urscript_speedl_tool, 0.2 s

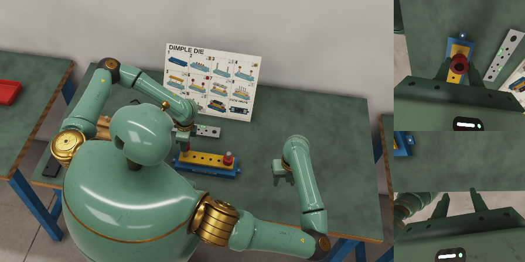R 314 1181 678, 0 100 0, 100 0 3, 49. L -44 1218 870, -2 100 0, 18 0 98, 39. Base. Camera 1352, 0 79 61, 100 0 0

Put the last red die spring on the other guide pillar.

speedl(in_tool([0.000, 0.000, 0.000, 0.00, 0.00, 0.00]), a=5) # right
rq_move(141) # right
speedl(in_tool([-0.003, 0.002, 0.080, 0.00, 0.00, 0.00]), a=5) # left
rq_move(187) # left
set_base([0.000, 0.000, 0.00])
